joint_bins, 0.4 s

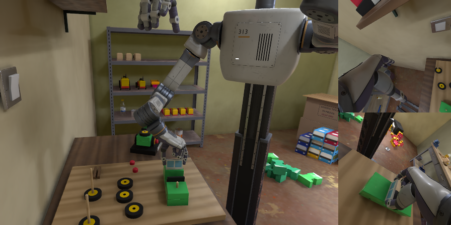R joints 13 31 -28 96 72 -98 -98, 373 -179 916, 1 3 -100, -62 79 2, 40, tips 15 8 124, 15 83 125, 6 45 63, -10 43 56, -22 42 51. L joints 101 1 -71 69 59 -97 63, 619 -80 1386, 0 0 -100, -100 0 0, 96, tips 15 12 123, 21 -106 124, 4 -106 125, -13 -107 122, -28 -104 102. Torso joints 890. Base. Camera 1033 210 1351, -80 -51 -30, -55 84 3

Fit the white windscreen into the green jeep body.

127 127 126 124 126 131 124 67 128 128 128 128 128 128 128 128 128 128 128 128 128 128 128 128 128 128 128 128 128 128 255 128 128 128 128 128 128 128 128 128 128 128 128 128 128 128 128 128 128 128
